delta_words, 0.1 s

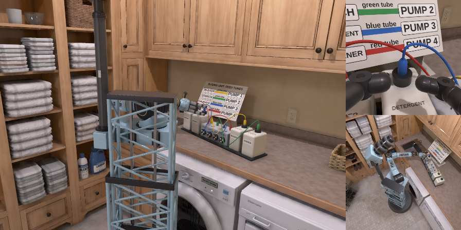R 215 486 1990, 90 22 37, 38 0 -93, 30, tips 0 -28 158, 30 124 157, 0 26 160, -30 125 157. Base. Camera 1669, 1 27 96, 100 -2 0

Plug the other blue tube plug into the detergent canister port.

R left 46 up 24 near 18 tipaway 0 open 6t500498500i500500500m500502500r500501499 B500500500
